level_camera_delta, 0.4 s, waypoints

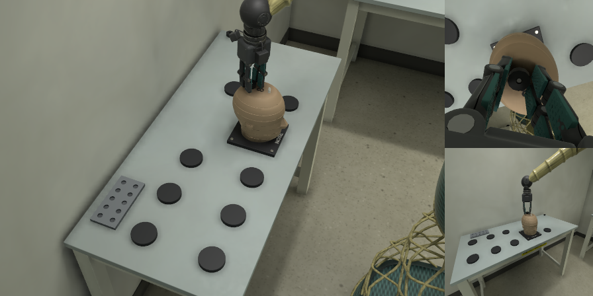R 91 918 1130, 0 100 0, 86 0 51, 31. Base. Camera 1932, 0 73 68, 100 0 0

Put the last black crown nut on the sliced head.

R500494500500501500511
